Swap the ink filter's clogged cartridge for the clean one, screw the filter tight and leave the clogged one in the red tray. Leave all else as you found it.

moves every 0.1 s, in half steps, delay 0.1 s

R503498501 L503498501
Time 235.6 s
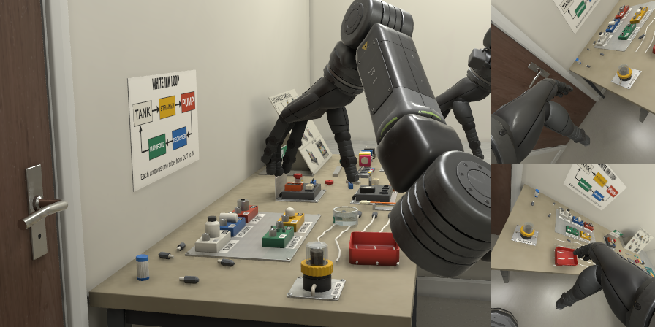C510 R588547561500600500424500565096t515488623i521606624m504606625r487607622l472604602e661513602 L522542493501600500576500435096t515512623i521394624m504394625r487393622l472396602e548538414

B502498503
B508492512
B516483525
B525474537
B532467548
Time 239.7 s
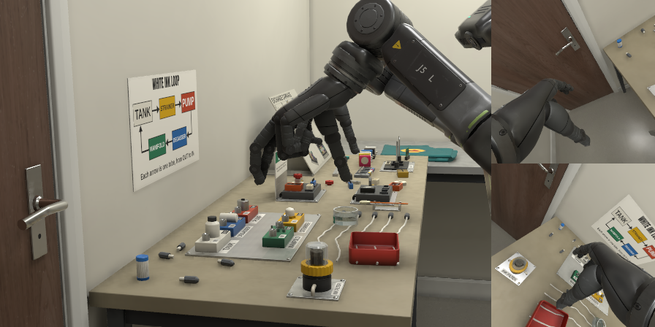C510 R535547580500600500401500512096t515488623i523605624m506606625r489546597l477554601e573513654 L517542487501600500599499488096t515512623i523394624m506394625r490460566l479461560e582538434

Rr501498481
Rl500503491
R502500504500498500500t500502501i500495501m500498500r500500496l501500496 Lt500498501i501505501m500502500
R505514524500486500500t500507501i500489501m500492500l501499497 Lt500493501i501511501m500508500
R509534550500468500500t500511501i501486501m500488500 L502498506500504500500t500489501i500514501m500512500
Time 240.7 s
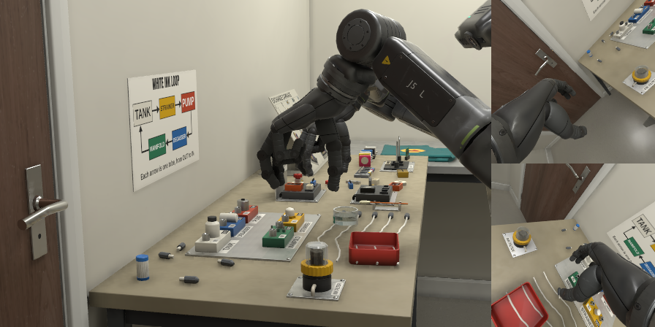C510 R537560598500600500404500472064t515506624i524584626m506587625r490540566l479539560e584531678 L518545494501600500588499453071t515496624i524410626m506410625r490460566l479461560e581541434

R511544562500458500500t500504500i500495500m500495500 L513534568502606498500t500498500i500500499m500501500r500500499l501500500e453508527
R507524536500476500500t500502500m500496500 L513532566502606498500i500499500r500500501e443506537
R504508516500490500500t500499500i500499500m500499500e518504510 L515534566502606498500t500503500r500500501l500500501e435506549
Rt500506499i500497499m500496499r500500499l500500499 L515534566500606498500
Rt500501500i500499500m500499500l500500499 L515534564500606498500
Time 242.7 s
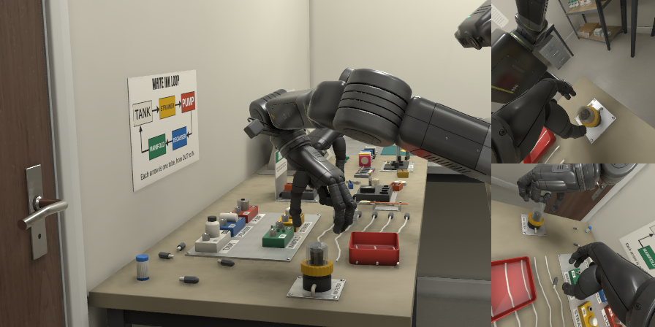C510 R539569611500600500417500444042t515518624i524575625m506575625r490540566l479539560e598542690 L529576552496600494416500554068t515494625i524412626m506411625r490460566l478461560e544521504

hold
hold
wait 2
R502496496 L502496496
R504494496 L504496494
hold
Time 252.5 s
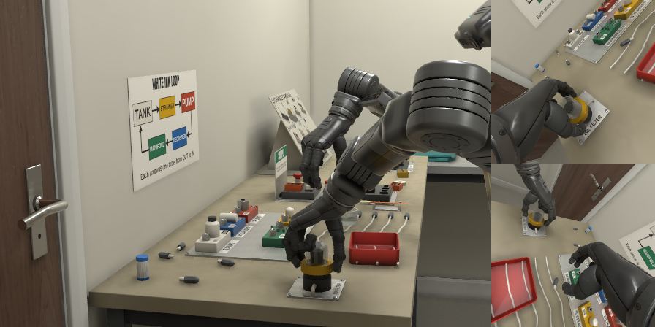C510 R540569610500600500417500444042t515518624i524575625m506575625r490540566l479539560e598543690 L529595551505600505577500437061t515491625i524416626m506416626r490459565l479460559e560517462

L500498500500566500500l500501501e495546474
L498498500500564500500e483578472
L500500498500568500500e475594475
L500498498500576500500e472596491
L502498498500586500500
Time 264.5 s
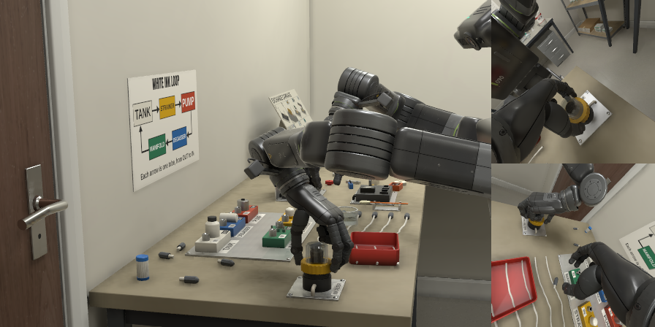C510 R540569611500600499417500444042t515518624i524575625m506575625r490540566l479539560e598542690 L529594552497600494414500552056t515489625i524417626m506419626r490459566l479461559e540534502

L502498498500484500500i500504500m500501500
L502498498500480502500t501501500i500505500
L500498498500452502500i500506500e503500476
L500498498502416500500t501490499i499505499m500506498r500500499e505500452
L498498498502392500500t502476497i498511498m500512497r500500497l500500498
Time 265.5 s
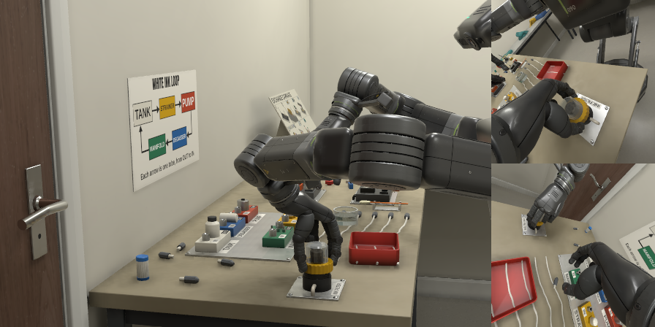C510 R540569611500600499417500444042t515518624i524575625m506575625r490540566l479539560e598543690 L528594552505600494422500437049t514487624i525423626m505422625r490459562l479460556e545533478

L502498496500382502500r500500497l500500498e558454423
L502498496500382502500
L504496496502396500500r500499497l500499498e557416475
L504498496502412500500
L504498498500426502500
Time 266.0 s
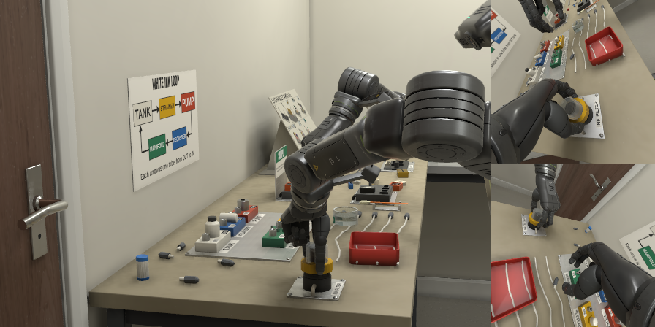C510 R540569611500600499417500444042t515518624i524575625m506575625r490540566l479539560e598542690 L528594552507600501512500401049t513487624i525423625m506422625r490459559l479460553e559520462

L506498496498436502500t507463490m499521494r500499498l500499498e541394563
L506498496498450502500e529432547
L506498496500460500500e515468524
L506498496500464500500e508484512
L506498496498464500500e502494506
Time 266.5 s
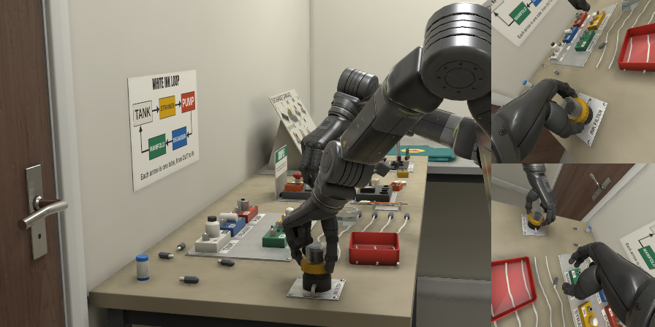C510 R539569611500600499417500444042t515518624i524575625m506575625r490540566l479539560e598543690 L528594551506600505563500422049t513487624i525423625m505422625r490458556l478458551e567501472

L506498498498464502500e494508494
L506498498498462502500e484524484
L506498498500442502500e470542483
L506498498500416500500e458546505
L506496498500396500500e453526547
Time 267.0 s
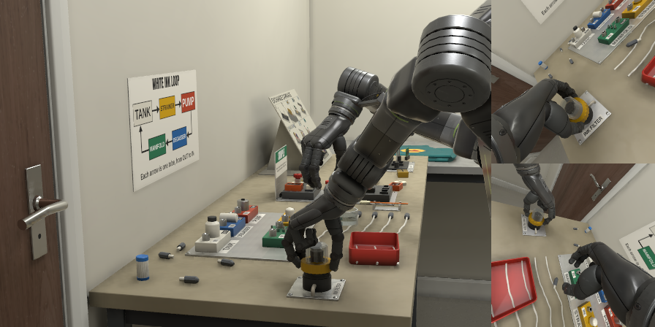C510 R539569610500600500417500444042t515518624i524575625m506575625r490540566l479539560e598542690 L528594551504600507589500454049t514486624i525422625m505422626r490458556l478458551e564504470

L506496498498388500500
L508496500498384502500e469478619
L506496502498384502500e477480628
L506496502498384500500
L506496502498382500500e468526591
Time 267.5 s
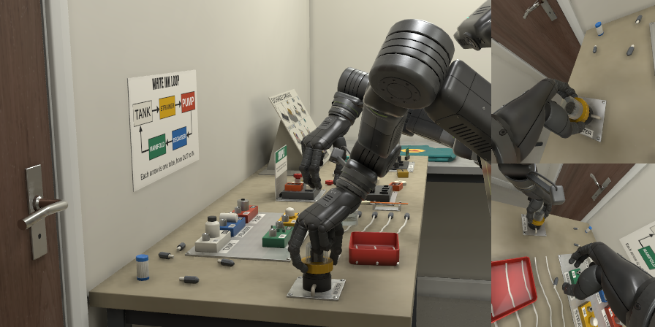C510 R540569611500600500417500444042t515518624i524575625m506575625r490540566l479539560e598543690 L528594551497600507587499550049t515486624i525422625m505422626r490458556l478458551e556505490

L506496502498384500500
L504496502498382500500
L504496502498410500500
L504496502500456500500
hold
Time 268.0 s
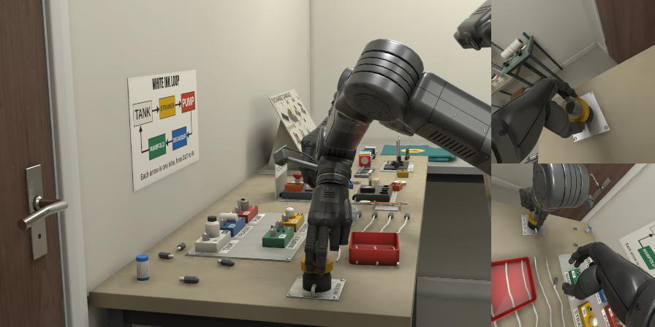C510 R539569611500600500417500444042t515518624i524575625m506575625r490540566l479539560e598542690 L528594551493600501514500599049t515486624i525422625m505422626r490458556l478458551e550511508

hold
hold
L502496502498496500500t501473495i497515497m501515496r500499500e504494510
L502496502498490500500t500492499i499505499m500505499e506492514
L502496502500498500500t500501500i500499500m500499500r500501500
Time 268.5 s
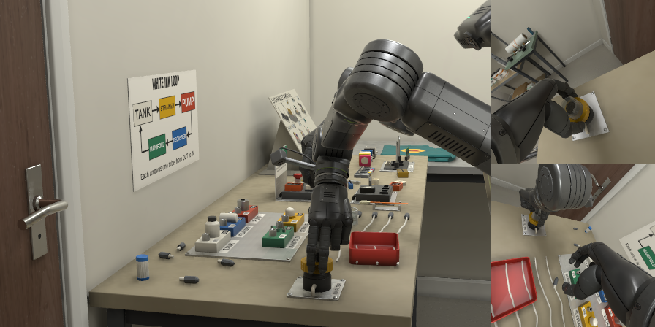C510 R540569610500600500417500444042t515518624i524575625m506575625r490540566l479539560e598542690 L528594551493600501510500600050t515487624i525422625m506422626r490458556l478458551e549511509

L504496500500514500500t501501500i500499500r500501500
L502496498500538500500t501502500i500499500m500499500
L502496498500562500500t500502500i500499500m500499500
L500498498500586500500t500506500i500495500m500495500r500500502l500501501
L500498498498604500500t499504500i499494500m501494500r499499504l500501503e500504430
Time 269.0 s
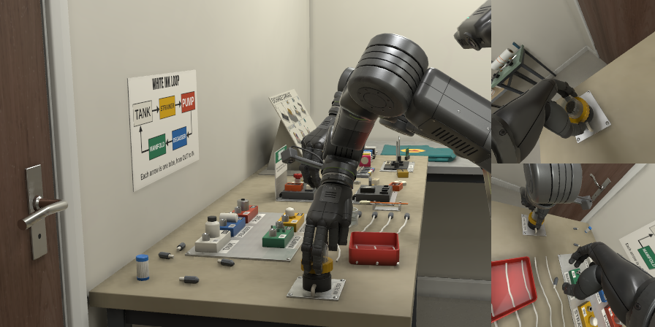C510 R540569611500600499417500444042t515518624i524575625m506575625r490540566l479539560e598543690 L528594551493600503531500595055t516489624i525419625m505419626r491458556l478458551e551509507

L500498498498614500500t499501500i499496500r500501505l501502504
L502498496500612500500i499501500m501500500r500501503l501501505
L502498496502612500500t500498500r500503504l500501503e520514388
L502498498502614500500r500502503l500500502
L500498498500614500500t500499500r500501503l500500502e533530383
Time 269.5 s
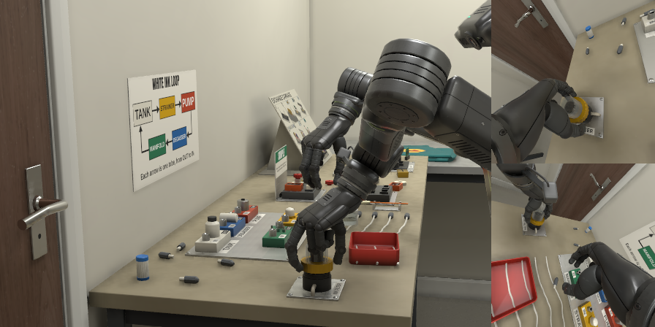C510 R540569611500600499417500444042t515518624i524575625m506575625r490540566l479539560e598542690 L529594551499600507598499520061t515491624i524415626m506415626r490461562l478461556e553511484

L500498498500612502500
L500496498500598502500l500500502e532530419
L500498498500584500500r500499501
L498498498500578498500e519512464
L498498498502572500500r500499501l501500501
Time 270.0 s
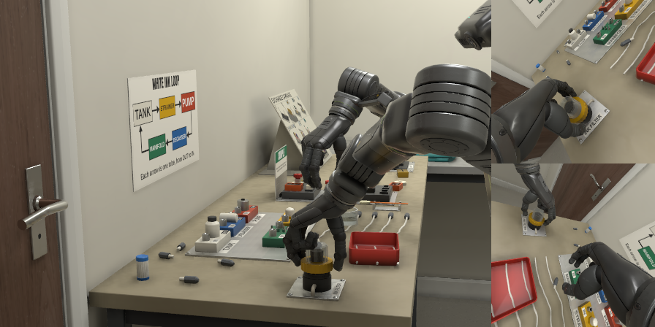C510 R540569610500600500417500444042t515518624i524575625m506575625r490540566l479539560e598542690 L529594551505600504578499437061t515491624i524416626m506415626r490460565l478461559e560518461

L498496500502568502500e497546474
L500498500502566502500e485578472
L500500500500574500500e474600481
L500498500500580500500e466604501
L502498500500588500500e462598519
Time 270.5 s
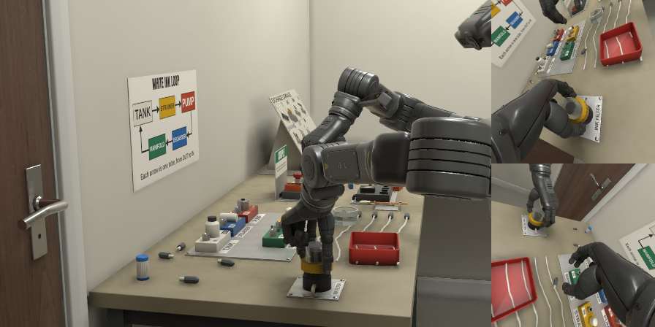C510 R539569610500600500417500444042t515518624i524575625m506575625r490540566l479539560e598542690 L528594551507600502526500404061t515491624i524416626m506415626r490460566l479461560e559532455

L504500498500600500500
L502498500500608500500
L502498502500614502500
L504498502500616502500e450514597
L504498502500616500500e456498603
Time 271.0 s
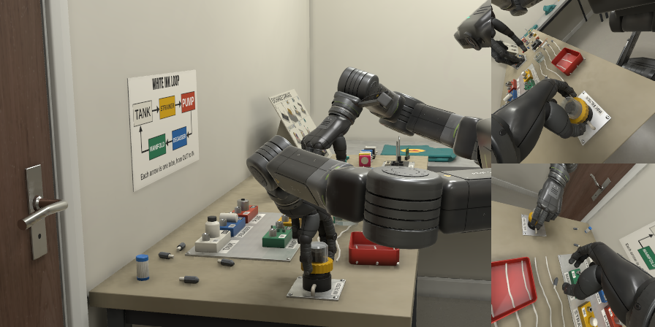C510 R539569610500600500417500444042t515518624i524575625m506575625r490540566l479539560e598542690 L528594551506600496440500420061t515491624i524416626m506415626r490460566l479461560e547549467

L504498500498616500500e464486603
L502498500498614502500
L502496500498614502500e482466596
L502498500498616502500e494432590
L502498498498608502500e504414578
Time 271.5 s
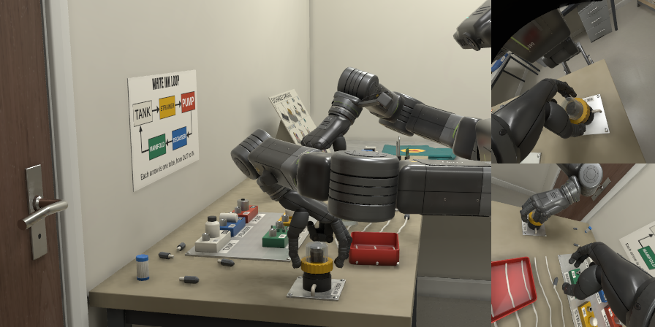C510 R539569611500600500417500444042t515518624i524575625m506575625r490540566l479539560e598543690 L529594552501600494400501497061t515491624i524416626m506415626r490460566l479461560e539547491

L502498496498570502500e507440548
hold
L500498494500504500500
L500498496
hold
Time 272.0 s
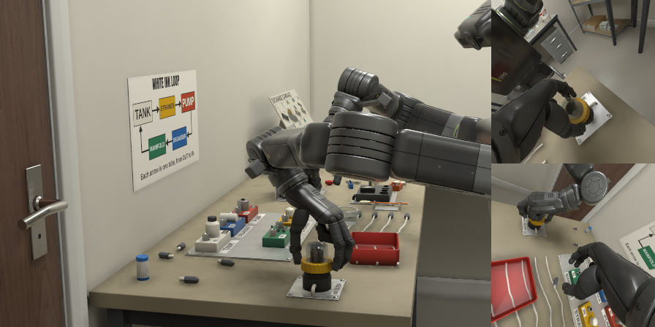C510 R540569611500600500417500444042t515518624i524575625m506575625r490540566l479539560e598542690 L529594551497600493412501547061t515491624i524416626m506415626r490460566l479461560e540535501

L502498500500496502500t500495500i500505500m500505500
L502498500500492502500e502492500
L502498498500486500500t500495500i500505500m500506500e504484500
L502498498500484500500t500501500i500501500m500506500
L502498498502484500500m500506500e502492496
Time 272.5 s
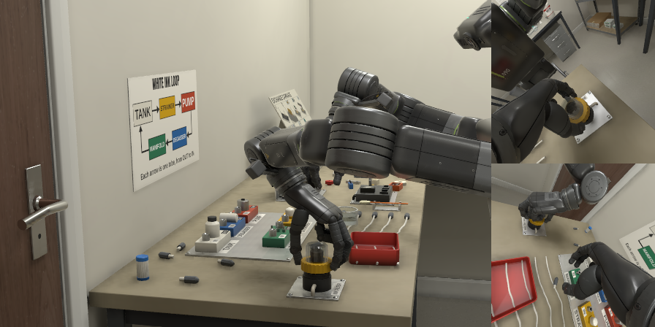C510 R540569611500600499417500444042t515518624i524575625m506575625r490540566l479539560e598543690 L529594552498600493409501541054t515489624i524420626m506420626r490460566l479461560e540533501

L500498496502482500500t501492500i499504500m500504499
L500498498500460500500t502476497i499511499m500509497r500500498l500500498
L500498498500424500500t503463492i498517497m499516495r500500497
L500498498500396500500t504462490i498518496m499518494l500500497
L500496496502386500500t504461489i498520496m499520494r500500497e518496412
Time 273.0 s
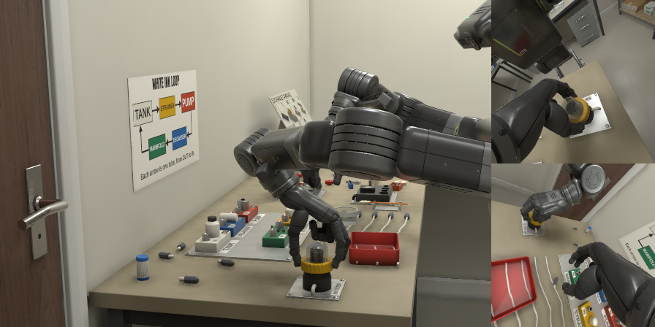C510 R539569611500600499417500444042t515518624i524575625m506575625r490540566l479539560e598542690 L528594552500600493400500501050t514487624i524422626m506422626r490460564l479461558e541533496

L502496496502384502500r500500497l501500498
L502496496500386502500l501499498
L502496496500386500500t506461489r500500497l501499498
L502494496502386500500e548474409
L504494496502386502500r499499497l500500498
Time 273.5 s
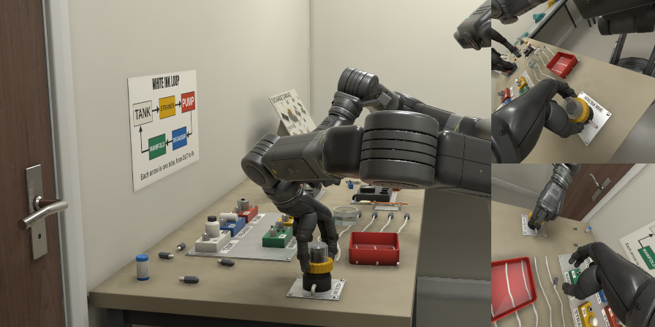C510 R540569611500600499417500444042t515518624i524575625m506575625r490540566l479539560e598542690 L528594552506600495447499415049t513486624i524422625m506422626r491460560l479460554e548532473

L504494496502388502500e559436447
L504494498502400500500l500500498
L504494498502422500500
L506494500500442502500t507462489r500499499l500499499e535416527
L506494500498448502500
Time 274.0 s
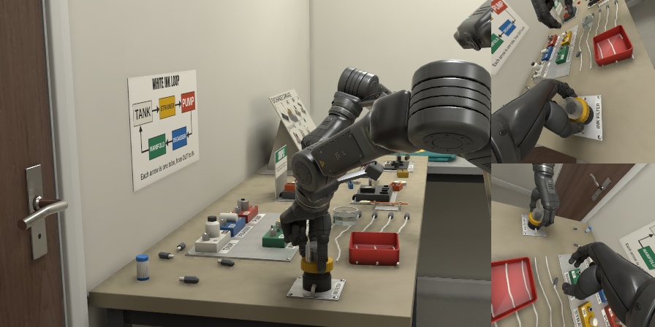C510 R540569610500600500417500444042t515518624i524575625m506575625r490540566l479539560e598543690 L528593551507600503528500404049t513486624i524422626m506422626r490459557l479459552e561517462

L506494498498450502500e535408561
L506494498500454500500r500498499l500499499e527438545
L506494498500460500500e515466526
L506494500500462500500e508482516
L506494500498464502500e502492510
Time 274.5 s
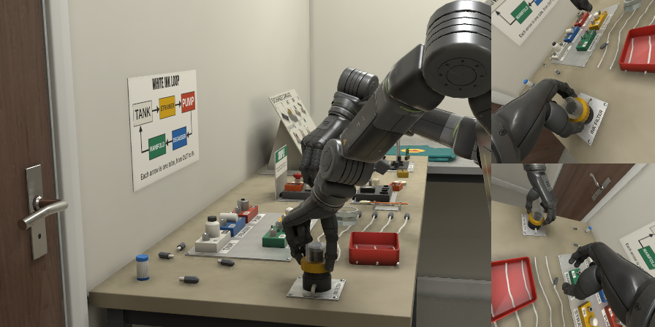C510 R539569611500600500417500444042t515518624i524575625m506575625r490540566l479539560e598542690 L528593551506600505561500421049t513486624i524421626m506422626r490457556l478458551e568500472

L506494500498464502500e496506498
L506494500500462502500e488520488
L506494500500444502500t507462489i498522495m500521493e474536487
L506494502500418502500e454550501
L506492502500400502500e443546533
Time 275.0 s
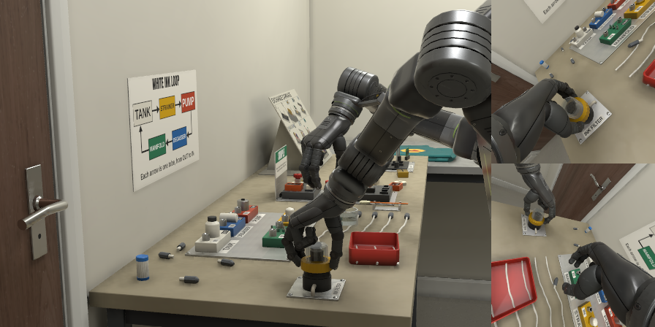C510 R539569610500600500417500444042t515518624i524575625m506575625r490540566l479539560e598542690 L528593551504600506590500456049t514486624i524421626m506422626r490457556l478458551e565503471

L506490502500390502500
L506490504498386500500
L504490504498384500500e477478626
L504490504498384502500e483486618
L504492504498384502500e474516595
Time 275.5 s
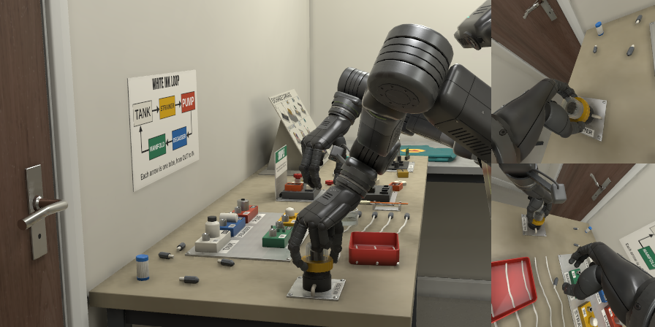C510 R540569610500600500417500444042t515518624i524575625m506575625r490540566l479539560e598542690 L528593551497600507587499549049t516486625i524421626m506422626r490457556l478458551e555506489

L502498502498384500500e466538577
L500500500498384498500t503462489m500519494e478528572
L502498500498408500500
L504496502498452500500
L502496500
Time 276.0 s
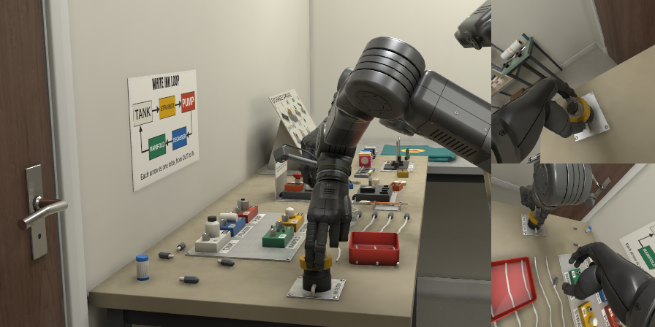C510 R539569611500600499417500444042t515518624i524575625m506575625r490540566l479539560e598542690 L528592551493600501515500599049t516486625i524422626m507423625r490457556l478458551e550510508

hold
Lt502461489i497521496
hold
hold
L502502498500494502500t501480497i499511499m500510498
L502504498500486502500t501500500i501500500m500501500e502498512
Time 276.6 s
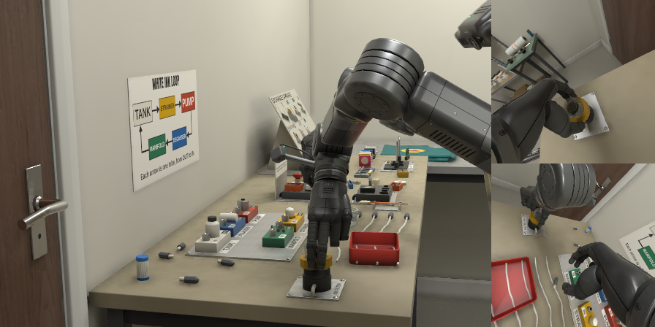C510 R540569611500600499417500444042t515518624i524575625m506575625r490540566l479539560e598542690 L528592552494600500513500599049t516486625i523421626m507422625r490457556l478458551e550511509

L502506498500482500500t501501500i500499500m500499500e513482524
L500498500502484500500t501502500i500499500e521472530
L500482500t501502500i500499500m500499500
L502468500500496500500t501502500i500498500m500499500
L502472498t500503499i500496499m500497499r500502504l501502502
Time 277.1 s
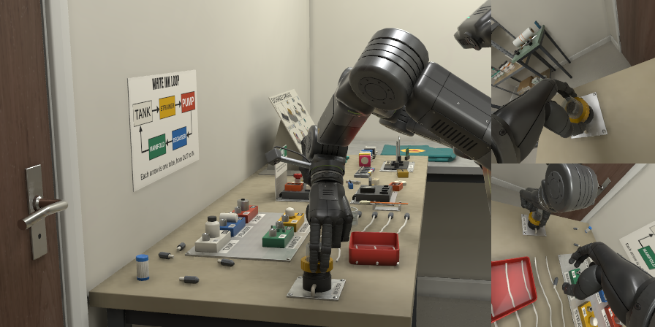C510 R540569611500600499417500444042t515518624i524575625m506575625r490540566l479539560e598543690 L528592552493600500501500600056t516489625i524418626m506418626r490457556l478458551e553507513

L502488498500500500500t499501500i500498500m500498499r500501503l500501503
Lt499499500i500501500m500500499r500502507l501502506
Lm500501500l500501504
Lr500500504
Lr500500502l500500502
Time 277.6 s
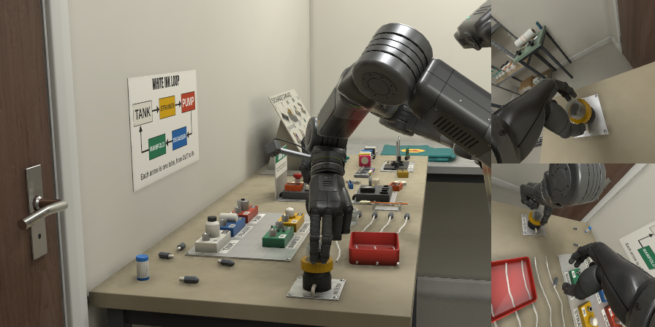C510 R540569611500600499417500444042t515518624i524575625m506575625r490540566l479539560e598542690 L528589552493600500501500600058t516490624i524417626m506417625r490459562l479460556e554505513

Lt500499500r500500502
L500498496
Lr500501501l500500501
Lr500501501
hold
Ll501500501
Ll501501501
Lt499495500i500505500m500505500
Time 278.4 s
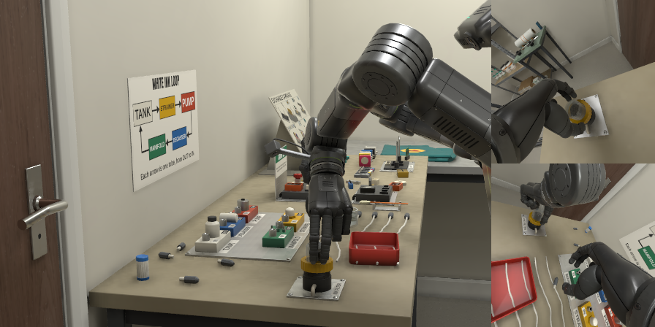C510 R540569611500600499417500444042t515518624i524575625m506575625r490540566l479539560e598542690 L528589551493600500501500600057t516489624i524418626m507417625r490460566l479460559e554505512

hold
Lt500495500i500505500m500505500
Lt500496500i500506500m500505500
Lt500496500i500506500m500505500
Lt500496500i500506500m500505500
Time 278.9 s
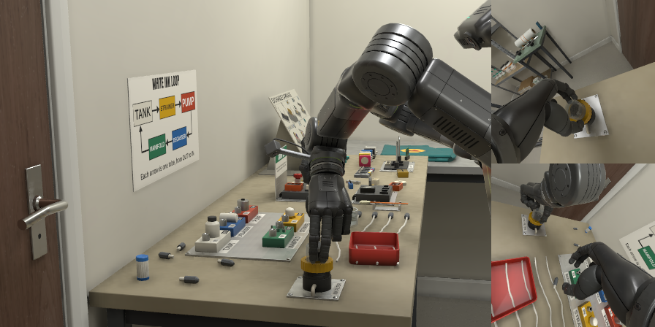C510 R540569611500600499417500444042t515518624i524575625m506575625r490540566l479539560e598542690 L528589551493600500501500600043t515483624i524425626m506425625r490460566l479461560e554505512

Lt500496500i500506500m500505500
Lt500496500i500506500m500505500
Lt500495500i500501500m500505500
Lt501490498i499505498m500504498r500499499l500500499
Lt502480495i498511497m499508497r500500497l500500498
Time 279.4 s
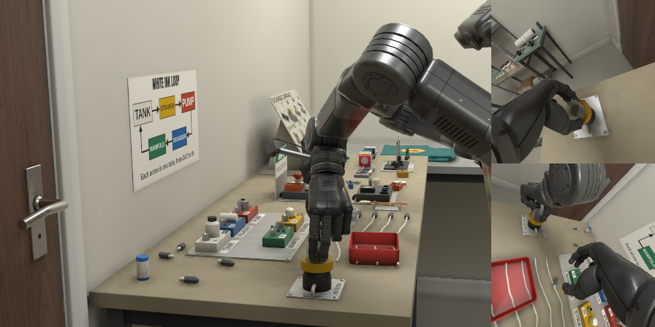C510 R540569611500600500417500444042t515518624i524575625m506575625r490540566l479539560e598542690 L528589551493600500501500600034t515479625i524430626m506430626r490460566l479461560e554505512

Lt502476493i498513497m499511496l501500497
L502496498r500500497
L502492498500498500500t502476493i498515496m500512496r500500497l501499497e506492504
L502488498500496500500r500500497
L502486498500496500500t501476493r500500497l500500498
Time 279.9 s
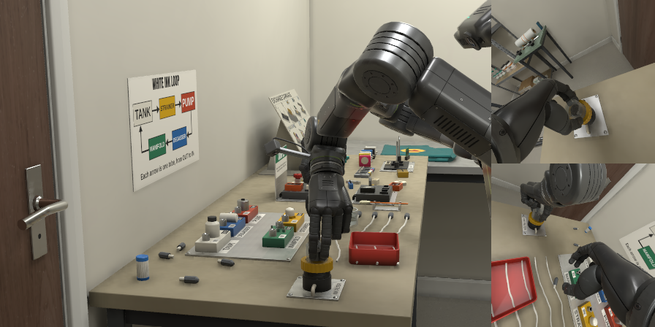C510 R540569611500600499417500444042t515518624i524575625m506575625r490540566l479539560e598542690 L528589551493600500500500600031t515477624i524431626m506430625r491460562l479461556e554505513

L502488498500496500500m500512496r500500497l500500498
L502490498500496500500t502474492i498516495m500513495l500500498
L502490498500494502500t502472491m500514495r499499498l500499498
L502488498
L502490498502496500500l500499499
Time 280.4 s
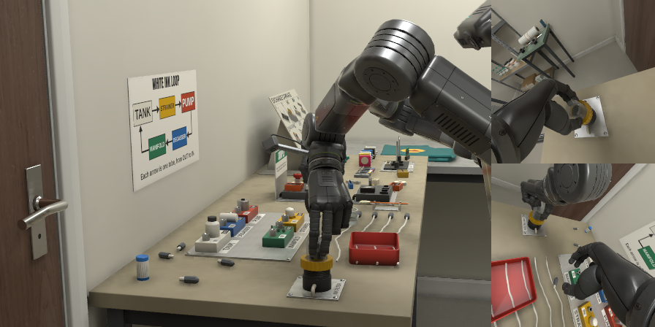C510 R540569611500600499417500444042t515518624i524575625m506575625r490540566l479539560e598542690 L528587551493600499496501600031t515477624i525432625m506431625r490460558l479460552e555504513

L502492498502496500500r500499499l500499499
L500478498500496500500
L502450498
L500432492500512500500t503472491r500499499l500499499
L494432480500532500500
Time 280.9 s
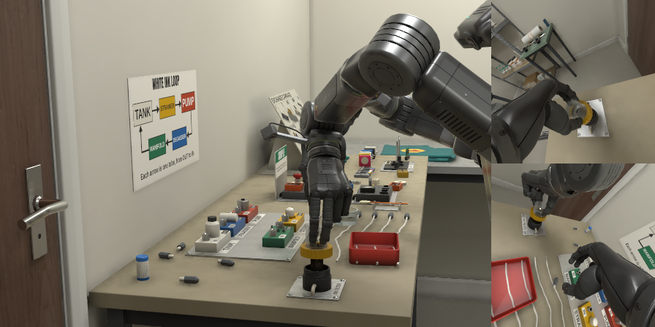C510 R539569611500600499417500444042t515518624i524575625m506575625r490540566l479539560e598542690 L528580552493600499494500600031t514477624i525432625m506431625r490459557l478459551e556502512

L485448468500558500500
L479470462500582500500e522480418
R496500480502502500500 L475488457500598500500e520492398
R493506450502506500500 L475496455500602500500e519506382
R488510420500510500500 L475498453500604500500e521524368
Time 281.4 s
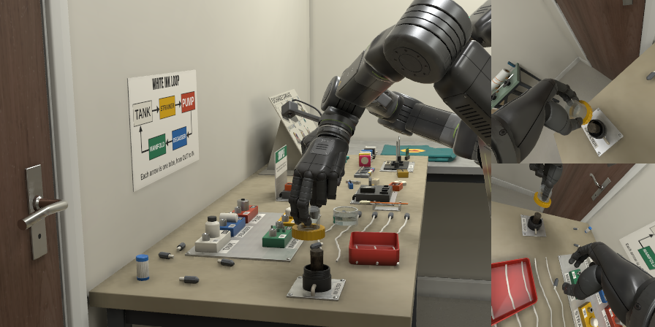C510 R539569608500600500416500445042t515518624i524575625m506575625r490540566l479539560e597542689 L523571543494600504555500583031t515477624i525432625m506431625r490458556l478458551e562496495

R484514402500514500500 L473498451500604500500e527540361
R482516394500516500500 L473498451500604500500e533558359
R480516392500516502500 L473496453500604500500e537574363
R482516396500516502500 L477498455500598500500e539580381
R484514404500514500500 L477498459500592502500e536576407
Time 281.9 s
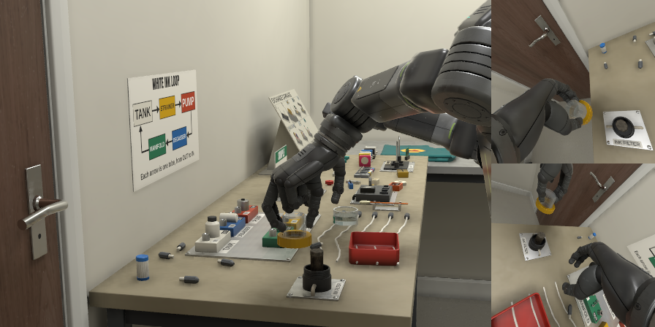C510 R534574583500600500410500456042t515518624i524575625m506575625r490540566l479539560e576537673 L516571532501600507600499506031t515477624i525432625m506431625r490458556l478458551e569508460

R486512410500514500500 L477498463500588502500
R486512416500514500500 L479498466500584502500
R486512418500512502500 L479498468500582500500e501568466
R486512424500512502500 L479496470500578500500t504472491r500499500e486570480
R490510430500510500500 L481498470500576500500e476558495
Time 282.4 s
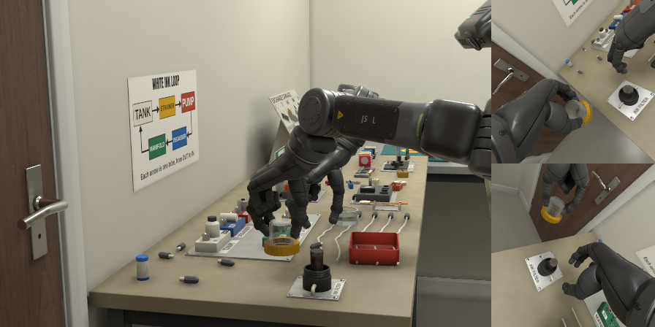C510 R530578560500600501406500467042t515518624i524575625m506575625r490540566l479539560e561534650 L510571522505600506577500437031t515477624i525432625m506431625r490458556l478458551e575526443

R493506450500508500500 L488498478500558502500e482534502
R499502474 L496496490500532502500e490512504
hold
hold
R502498502
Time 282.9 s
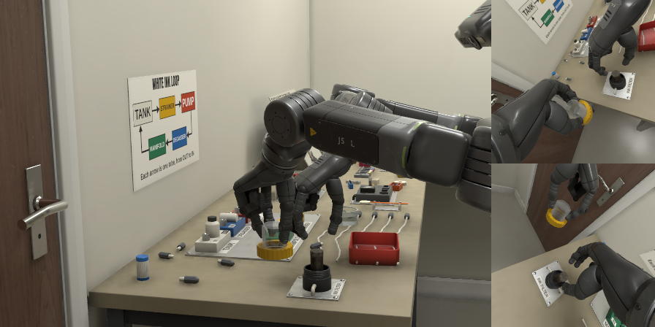C510 R528579551500600501404501472042t515518624i524575625m506575625r490540566l479539560e557533637 L508571518506600504552500415031t515477624i525432625m506431625r490457556l478458551e571534442

hold
hold
R502498502 L502498502
hold
R502498504
R502498506 L502498506
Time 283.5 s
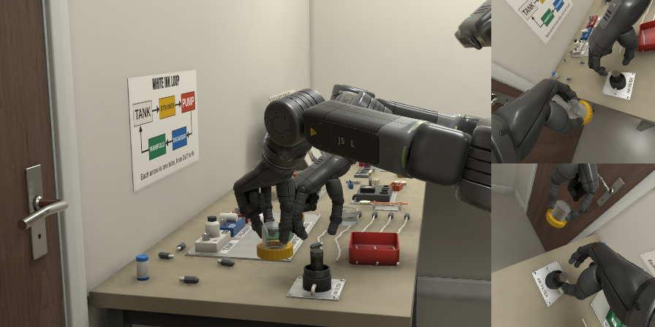C510 R528579551500600501404500472042t515518624i524575625m506575625r490540566l479539560e557533637 L508571518506600504553500415031t515477624i525432625m506431625r490457556l478458551e571534442

R502498506
hold
hold
R504502502 L504496502
R504522502
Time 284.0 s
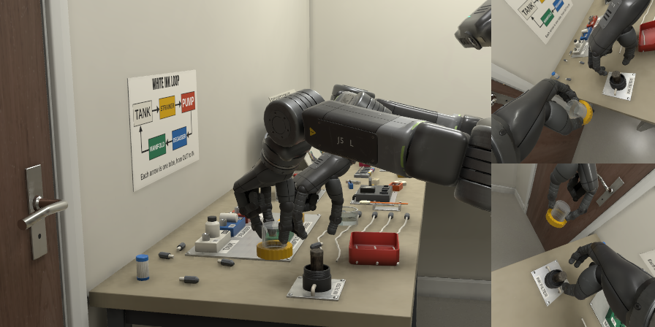C510 R528579551500600501404500472042t515518624i524575625m506575625r490540566l479539560e557533638 L508571519506600504553500415031t515477624i525432625m506431625r490457556l478458551e571534443

R504544502
R504552502
R502548502
R502528502
hold
